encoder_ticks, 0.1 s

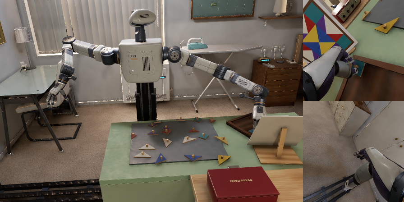R joints 66 119 -84 135 -130 55 -106, 320 -519 1021, 0 0 -100, 77 -64 0, 96, tips 15 -12 123, 21 106 124, 4 106 125, -13 107 122, -28 104 102. L joints 1 68 6 60 97 -59 -52, 456 675 897, 0 -1 -100, -97 22 0, 0, tips 16 -36 125, 16 -60 126, 7 -44 70, -10 -41 62, -21 -39 57. Torso joints 757. Base. Camera 1745 164 1684, -91 -6 -42, -5 100 -4
2804,3407,1090,3583,569,2674,840,96,15,-12,123,21,106,124,4,106,125,-13,107,122,-28,104,102,2055,2820,2114,2732,3146,1377,1455,0,16,-36,125,16,-60,126,7,-44,70,-10,-41,62,-21,-39,57,757,0,0,2048

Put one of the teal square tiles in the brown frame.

2804,3407,1090,3582,569,2673,840,96,15,-12,123,21,106,124,4,106,125,-13,107,122,-28,104,102,2070,2813,2102,2724,3140,1379,1451,0,16,-40,124,17,-56,125,6,-44,70,-10,-41,62,-21,-39,58,757,0,0,2048
